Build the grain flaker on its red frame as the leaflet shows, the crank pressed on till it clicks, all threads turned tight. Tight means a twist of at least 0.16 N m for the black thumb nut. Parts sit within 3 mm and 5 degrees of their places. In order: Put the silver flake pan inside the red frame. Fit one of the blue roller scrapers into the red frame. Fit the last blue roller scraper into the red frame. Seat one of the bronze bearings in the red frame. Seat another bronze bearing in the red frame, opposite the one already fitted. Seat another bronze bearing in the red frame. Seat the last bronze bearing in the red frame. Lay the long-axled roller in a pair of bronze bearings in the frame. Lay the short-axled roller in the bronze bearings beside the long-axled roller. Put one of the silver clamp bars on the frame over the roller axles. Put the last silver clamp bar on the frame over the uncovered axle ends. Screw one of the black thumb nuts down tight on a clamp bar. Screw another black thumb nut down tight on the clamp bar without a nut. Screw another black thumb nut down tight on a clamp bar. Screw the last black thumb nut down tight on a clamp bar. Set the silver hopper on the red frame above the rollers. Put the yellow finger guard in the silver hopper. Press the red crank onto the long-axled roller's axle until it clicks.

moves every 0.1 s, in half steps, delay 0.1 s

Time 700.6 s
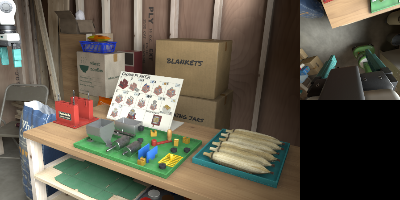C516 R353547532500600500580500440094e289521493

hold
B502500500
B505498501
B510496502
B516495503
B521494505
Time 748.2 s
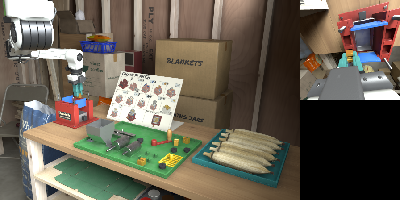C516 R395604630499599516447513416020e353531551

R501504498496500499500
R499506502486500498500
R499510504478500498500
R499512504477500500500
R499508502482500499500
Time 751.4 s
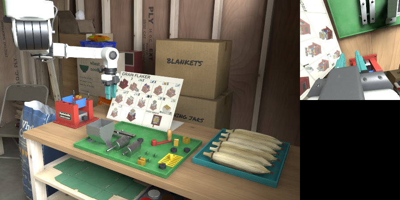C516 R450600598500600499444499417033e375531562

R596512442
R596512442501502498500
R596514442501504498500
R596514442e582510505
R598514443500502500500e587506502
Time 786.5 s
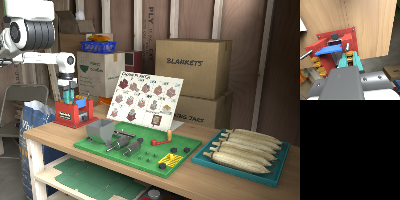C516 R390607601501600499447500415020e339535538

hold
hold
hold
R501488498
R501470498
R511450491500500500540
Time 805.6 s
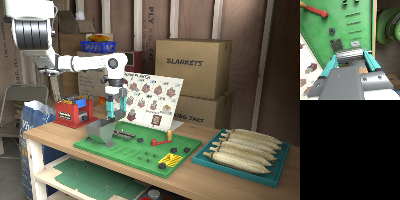C516 R461600538501600501447501415078e381547558

R428470583e416462482
R428470583e423462480
R428470583e429464478
R429472586502500499500e436466475
R429472586e443468475
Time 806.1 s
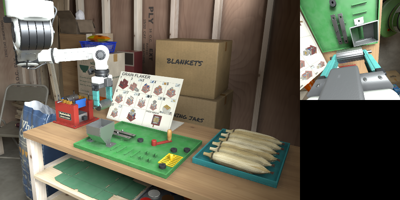C516 R443593560502600501447502415078e359538553

R428470583e450470477
R428470583502498501500e458472480
R428470583e462474481
R427470585502500499500e471470485
R428472583502500499500e475476486
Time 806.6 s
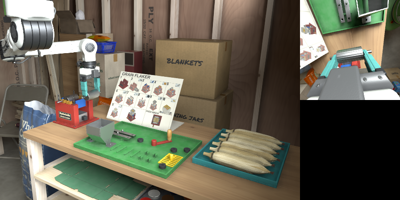C516 R424587582502600503447503415078e347531547

R428474583e482478491
R428480583e487480494
R431494580502500499500e494488498
R440514572
R453538555
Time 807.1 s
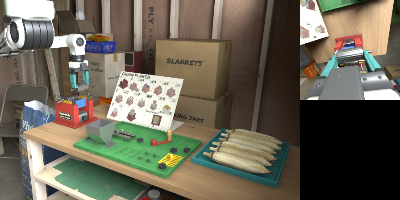C516 R405584604503600504447505415078e343526545

R469554537502500501500
R484552518
R496540507e506518500
R502520499e504506501
hold
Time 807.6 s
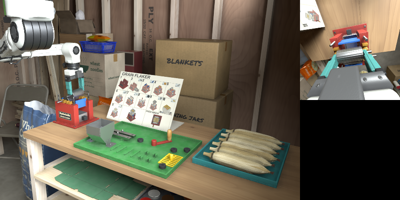C516 R397596613503600505447506415078e345532545

R501494498
hold
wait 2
R501502498
R502510501502498501500
R502512501
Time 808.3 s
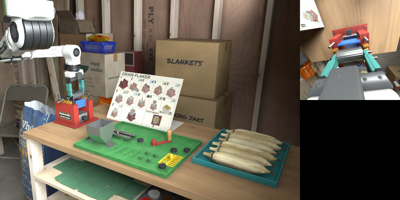C516 R397598613503600505447506415078e345533545

R500506500
R497500495
R496498493
R497498495
R499502498
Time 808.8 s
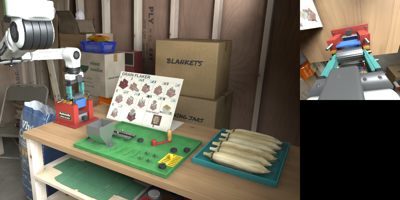C516 R397601612503600506448506415078e345535544

R500504500495500503500
R502502501493500504500
R502502501492500506500
R502502501494500505500
R502500501
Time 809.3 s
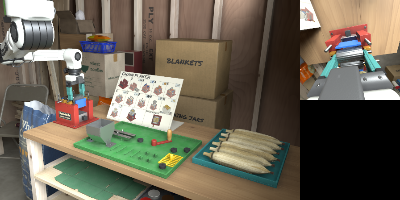C516 R397603613501600502448502415078e348535546

R500498500
R500496500
hold
hold
hold
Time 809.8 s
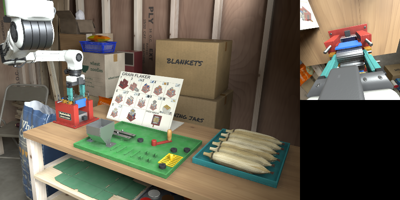C516 R398605613500600500448500415078e349535547

R500500500500500500510
hold
hold
hold
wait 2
R501490498
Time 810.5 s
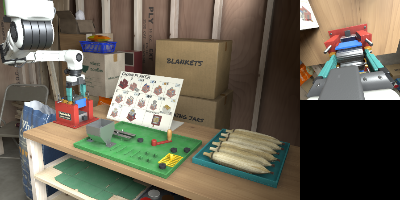C516 R398605613500600500448500415088e349535547

R501470498
R513456489500492500460e494476505
R534454475500478500460e496478505
R558466457498462499460e503490505
R575484443498452499500
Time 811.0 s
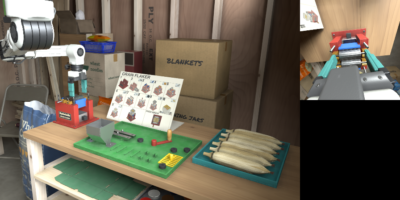C516 R402596609500600501457501410088e348532547

R585500435500446500460
R587510436500444500460
R587514436500442500460e532526513
R587516436500442500465
R588516434498444499500
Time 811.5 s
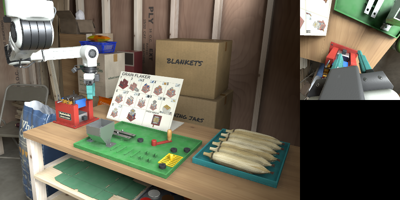C516 R424597593500600501505501400043e353537549

R585516435498444499500
R587516436500442500500
R587516436500442500500e558534515
R585518435500444500500e561534511
R583524437500446500500e565540506
